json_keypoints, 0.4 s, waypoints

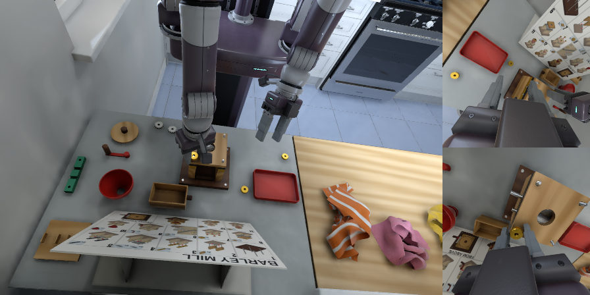R 402 -99 143, 0 0 -100, -53 85 0, 33. L 354 108 223, 49 -13 -86, 34 -88 32, 55. Base. Camera 747 -86 716, -56 10 -83, -5 99 15
{"right": {"points": [401.9, -99.1, 262.8, 415.7, -121.4, 142.8, 387.8, -76.9, 142.9]}, "left": {"points": [295.4, 124.0, 326.9, 366.5, 75.3, 235.5, 341.4, 141.4, 211.3]}, "base": [0.0, 0.0, 0.000]}

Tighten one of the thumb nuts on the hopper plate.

{"right": {"points": [401.7, -99.2, 262.7, 427.3, -104.3, 142.7, 375.6, -94.6, 142.7]}, "left": {"points": [295.4, 124.2, 326.8, 366.5, 75.4, 235.4, 341.4, 141.5, 211.2]}, "base": [0.1, 0.0, 0.000]}
